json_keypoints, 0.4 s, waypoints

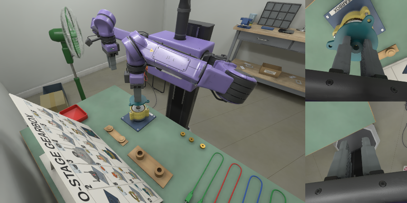R 376 -189 152, 0 0 -100, -28 -96 0, 22. L 448 75 129, 0 0 -100, 70 72 0, 20. Camera 770 424 501, -59 -49 -64, -66 75 3
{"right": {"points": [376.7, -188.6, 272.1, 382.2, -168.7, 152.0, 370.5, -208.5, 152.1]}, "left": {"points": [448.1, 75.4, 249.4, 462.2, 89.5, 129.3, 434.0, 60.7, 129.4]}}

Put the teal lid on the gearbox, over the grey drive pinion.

{"right": {"points": [376.7, -188.6, 272.0, 382.2, -168.7, 152.0, 370.5, -208.5, 152.1]}, "left": {"points": [448.5, 74.3, 232.9, 455.4, 81.1, 112.9, 441.5, 66.8, 113.0]}}
